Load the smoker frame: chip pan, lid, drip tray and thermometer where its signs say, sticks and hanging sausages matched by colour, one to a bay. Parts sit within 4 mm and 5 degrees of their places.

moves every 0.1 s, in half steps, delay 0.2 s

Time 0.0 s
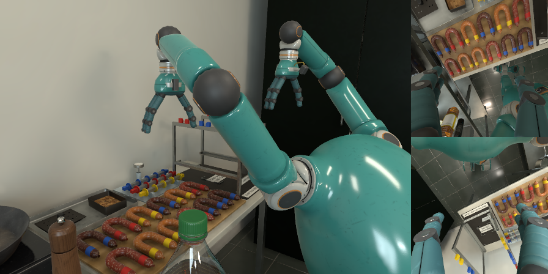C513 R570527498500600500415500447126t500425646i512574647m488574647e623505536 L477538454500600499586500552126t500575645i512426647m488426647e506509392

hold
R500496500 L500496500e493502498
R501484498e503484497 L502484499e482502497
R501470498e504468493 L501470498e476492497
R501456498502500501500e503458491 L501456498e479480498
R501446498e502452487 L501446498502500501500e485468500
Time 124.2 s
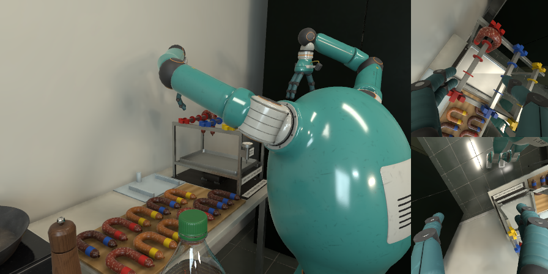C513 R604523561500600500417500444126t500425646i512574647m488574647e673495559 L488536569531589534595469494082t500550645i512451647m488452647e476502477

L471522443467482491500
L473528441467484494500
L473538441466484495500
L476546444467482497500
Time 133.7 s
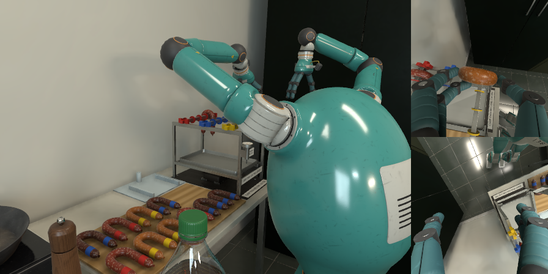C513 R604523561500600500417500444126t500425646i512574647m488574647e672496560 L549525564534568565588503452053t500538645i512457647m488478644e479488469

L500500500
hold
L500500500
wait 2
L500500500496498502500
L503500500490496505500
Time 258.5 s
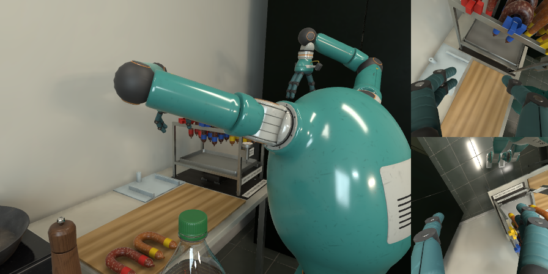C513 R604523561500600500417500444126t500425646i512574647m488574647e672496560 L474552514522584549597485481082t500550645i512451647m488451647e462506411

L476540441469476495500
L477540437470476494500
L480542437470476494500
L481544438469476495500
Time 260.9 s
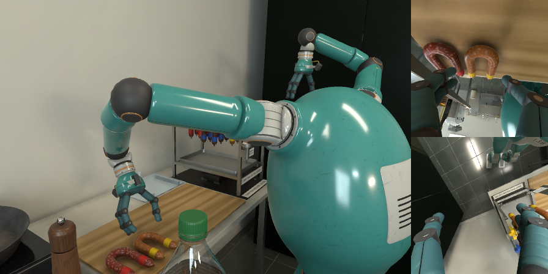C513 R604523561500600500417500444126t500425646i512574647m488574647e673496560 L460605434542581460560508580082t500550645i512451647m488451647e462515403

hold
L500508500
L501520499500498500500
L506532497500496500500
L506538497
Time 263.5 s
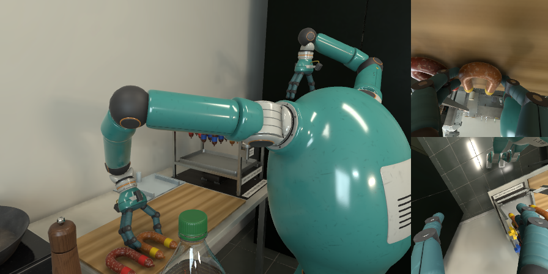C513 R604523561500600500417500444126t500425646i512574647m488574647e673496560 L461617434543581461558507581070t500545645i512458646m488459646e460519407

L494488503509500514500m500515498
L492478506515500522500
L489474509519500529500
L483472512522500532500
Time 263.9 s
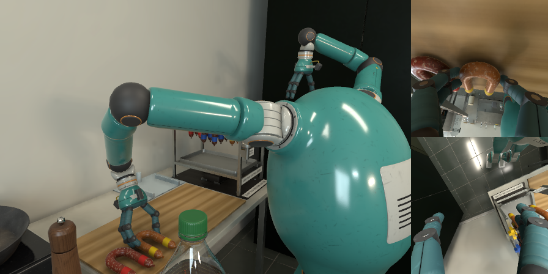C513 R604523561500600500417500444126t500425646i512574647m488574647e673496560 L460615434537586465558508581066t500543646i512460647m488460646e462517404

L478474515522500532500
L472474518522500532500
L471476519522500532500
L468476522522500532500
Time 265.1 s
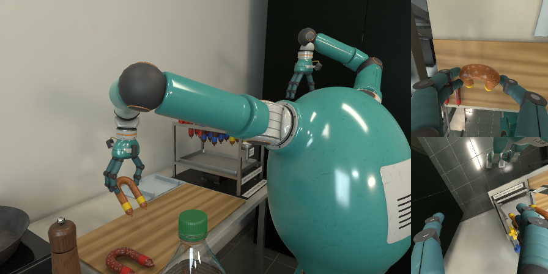C513 R604523561500600500417500444126t500425646i512574647m488574647e673496560 L441583458494600498559505580065t500543646i512460647m488463646e471507391

L521420574519530504500
L532422574519530504500
L540424574518530501500
L545426572520530502500
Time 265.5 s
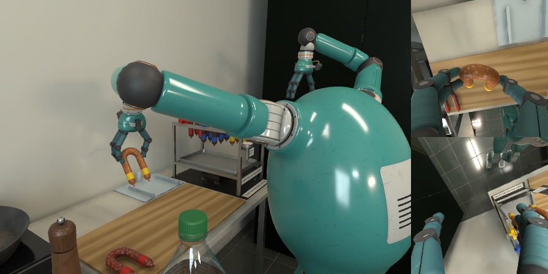C513 R604523561500600500417500444126t500425646i512574647m488574647e673496560 L444565474492599513576498565065t500543646i512460647m488463646e469507394

L550430569519530504500
L554432568519532504500
L559434566519532504500e494486530
L564434566520530502500
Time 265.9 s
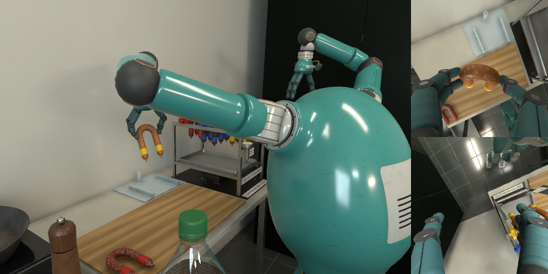C513 R604523561500600500417500444126t500425646i512574647m488574647e673496560 L454549490494596528589492545065t500543646i512460647m488463646e467506399

L568436564520530502500
L570440563519532504500
L574442562519532504500
L577446559520532502500
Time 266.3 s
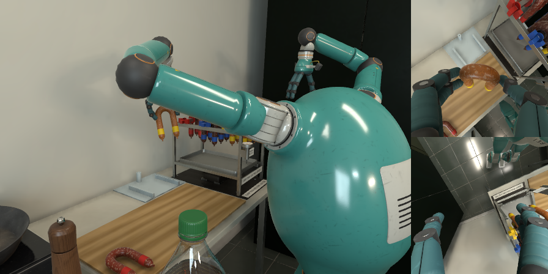C513 R604523561500600500417500444126t500425646i512574647m488574647e672496560 L468535504500591542597490522065t500543646i512460647m488463646e465503407

L581450557520532502500
L585454556521532504500e498484542
L591464553521532504500e500484541
L593472547521534504500e500488541
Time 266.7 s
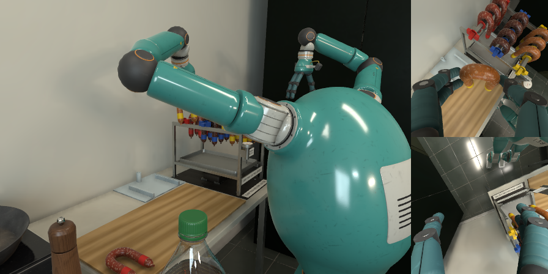C513 R604523561500600500417500444126t500425646i512574647m488574647e672496560 L485524518509584554600491497065t500543646i512460647m488463646e463500417

L597484540521534504500e500492538
L603500534520534502500e500494538
L601516530520532502500
L597528525519530504500
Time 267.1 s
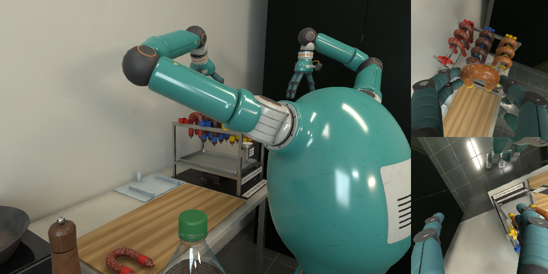C513 R604523561500600500417500444126t500425646i512574647m488574647e673496560 L507519528522575562596497471065t500543646i512460647m488463646e463497426

L581532519516526504500
L554524513513518501500
L529514508506510500500
hold
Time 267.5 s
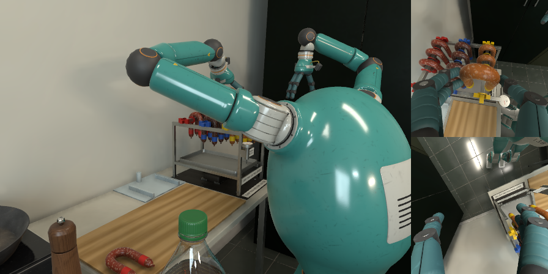C513 R604523561500600500417500444126t500425646i512574647m488574647e673496560 L526524533533568566587504451065t500543646i512460647m488463646e463498435

hold
hold
L500500500
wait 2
L500506497499498499500
L500516497497494497500
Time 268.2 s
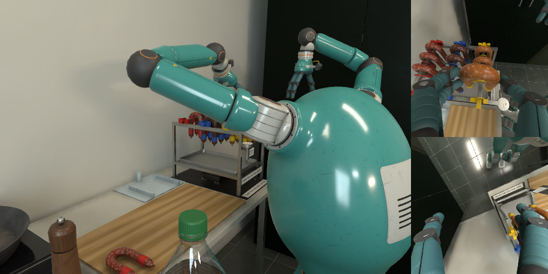C513 R604523561500600500417500444126t500425646i512574647m488574647e673496560 L529525533535567566586505449065t500543646i512460647m488463646e462499437

L500536497497492497500
L501556499497494497500
L500572500e493520502
L499580499e493522502
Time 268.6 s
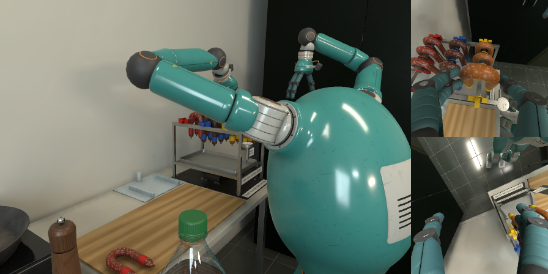C513 R604523561500600500417500444126t500425646i512574647m488574647e673496560 L529531533534567566588502453065t500543646i512460647m488463646e462500437

L499574499e493524504
L500566500
L500548500
L500534500
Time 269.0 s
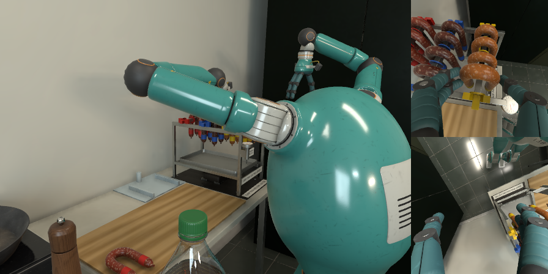C513 R604524561500600500417500444126t500425646i512574647m488574647e673496560 L529547533534567566588501453065t500543646i512460647m488463646e460504438

L500520500
L500510500
L500504500
hold
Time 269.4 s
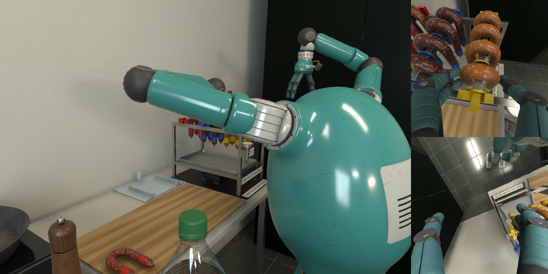C513 R604523561500600500417500444126t500425646i512574647m488574647e673496560 L529554533534567566588501453065t500543646i512460647m488463646e459508439

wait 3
Lt500491499i500508499m500505500
Lt500499500i500501500m500501500
Lt500502500i500498500m500499500
Lt500503500i500497500m500497500
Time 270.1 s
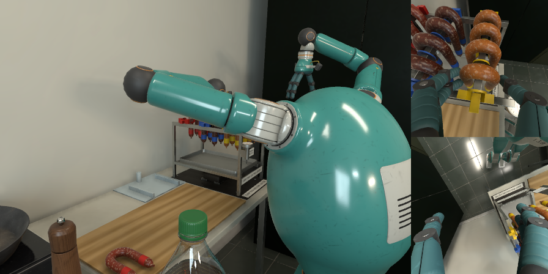C513 R604523561500600500417500444126t500425646i512574647m488574647e673496560 L529554533534567566588501453065t500543646i512460647m488462646e459509439

Lt500503500i500496500m500496500
Lt500506500i500494500m500490500
Lt500505500m500489500
Lt500502500m500489500
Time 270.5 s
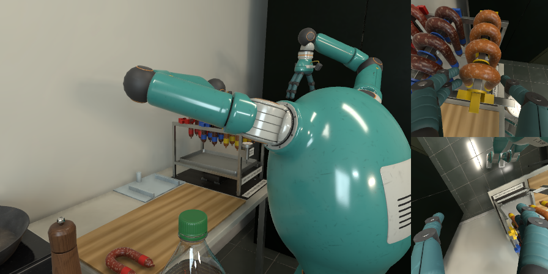C513 R604523561500600500417500444126t500425646i512574647m488574647e673496560 L529554533534567566588501453071t500546646i512456647m488460647e459509439

hold
Lm500495499
hold
hold
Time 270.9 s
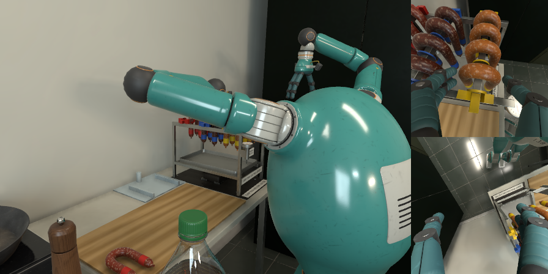C513 R604523561500600500417500444126t500425646i512574647m488574647e673496560 L529554533534567566588501453083t500550646i512452647m488450647e459509439

L496492496m500499500
L493482490m500501500
L488464478499498501500
L481446471496494502500m500503500
L461434469487486502500
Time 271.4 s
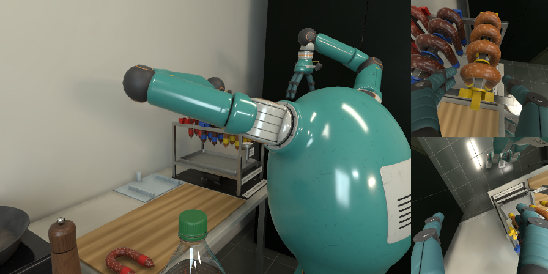C513 R604523561500600500417500444126t500425646i512574647m488574647e673496560 L528553532534567566588501453083t500550646i512452647m488448646e459508437

L441432472480478503500m500503501
L422440478477476503500e512474464
L407454481479474502500m500501500e512478467
L400470480477474501500
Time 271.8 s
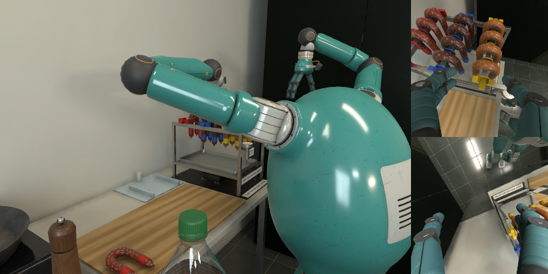C513 R604523561500600500417500444126t500425646i512574647m488574647e673496560 L520540525526573563593500462082t500550646i512452647m488450646e461502428

L399484476477474501500
L399494470479474502500
L400506463477472501500
L408518452477472498500
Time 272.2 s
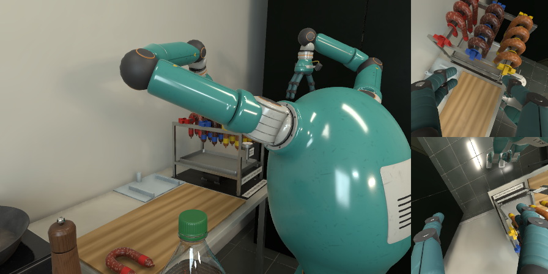C513 R604523561500600500417500444126t500425646i512574647m488574647e672496560 L498533521514583553598495481081t500550646i512452647m488452646e463499422

L416530443477472498500
L425540434476474496500
L434546430477474495500
L441550425477474495500
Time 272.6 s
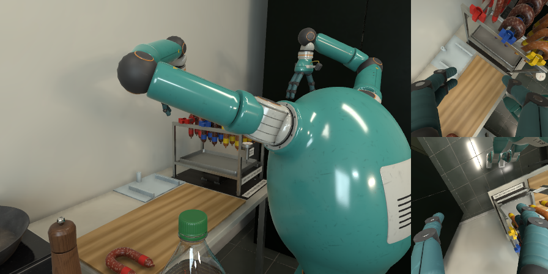C513 R604523561500600500417500444126t500425646i512574647m488574647e673496560 L478536510506591541600493502082t500550646i512452647m488451646e463501415

L447552422476474494500
L454556421477476492500
L459558421477476492500
L464560419476478491500
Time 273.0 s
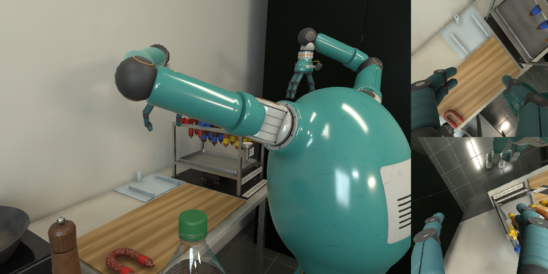C513 R604523561500600500417500444126t500425646i512574647m488574647e673496560 L465547494504597525597490523082t500550646i512452647m488451646e464504406

L468562417476478491500
L472562416476478491500
L476562417476478488500
L479562417476478488500
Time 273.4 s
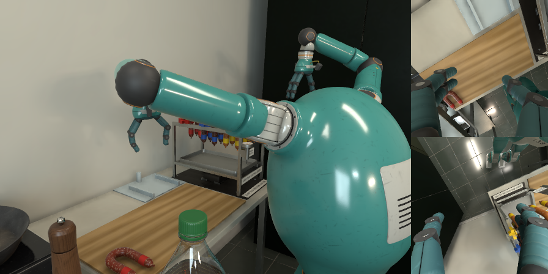C513 R604523561500600500417500444126t500425646i512574647m488574647e673496560 L457560476508599509591489541082t500550646i512452647m488451646e467506398

L481562416474480489500
L483564416474480489500
L485564414474480489500
L483564416474480489500
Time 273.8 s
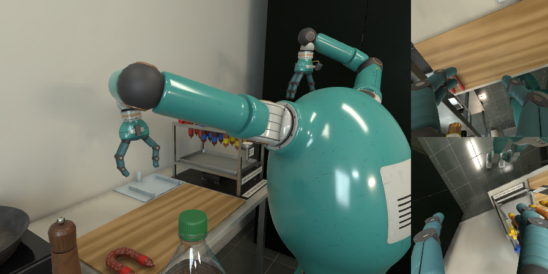C513 R604523561500600500417500444126t500425646i512574647m488574647e673496560 L452574457517598492582491557082t500550646i512452647m488451646e470507393

L483564416476482488500
L486564416474482487500
L486564416473482488500
L488562417473482491500
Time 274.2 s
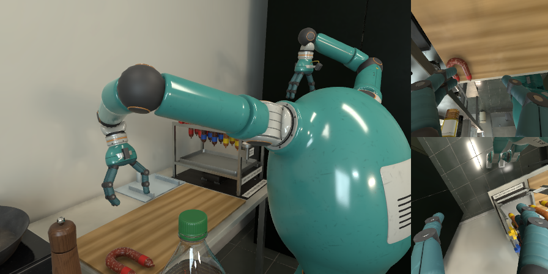C513 R604523561500600500417500444126t500425646i512574647m488574647e673496560 L449588438528593477571496570082t500550646i512452647m488451646e470508392

L488556423476484491500
L491542442480488492500
L495528465487494496500
L498512484494498497500
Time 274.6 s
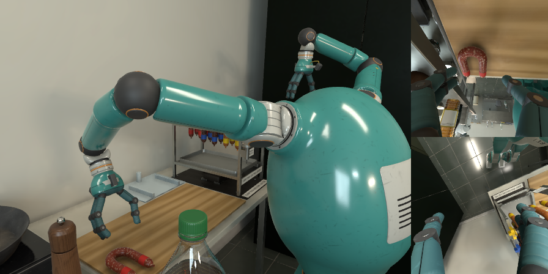C513 R604523561500600500417500444126t500425646i512574647m488574647e673496560 L446601420540585465561504579082t500550646i512452647m488451646e467512395

hold
L500500500
hold
hold
